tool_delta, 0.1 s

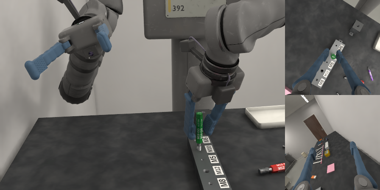R -133 151 608, -8 7 -99, -93 34 10, 124. L 106 346 709, -15 92 37, 92 0 38, 25. Camera 421, -1 35 94, 100 4 0

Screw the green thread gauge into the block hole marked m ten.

R500500500500500500500 L501499500528501438500
